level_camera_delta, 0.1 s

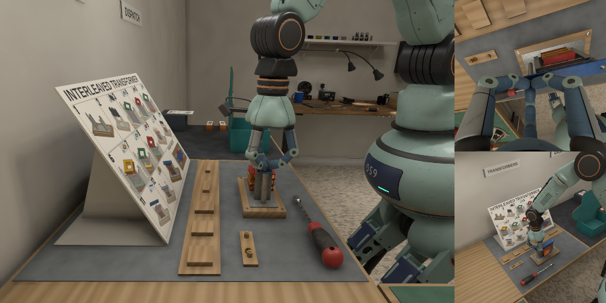R 87 209 537, 0 100 0, 68 0 74, 4, tips 0 -9 132, 9 5 133, -9 5 133. Base. Camera 311, 1 31 95, 100 -3 0

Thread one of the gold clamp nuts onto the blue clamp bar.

R500500500500506500498t500514489i481489482m519489482 B500500500
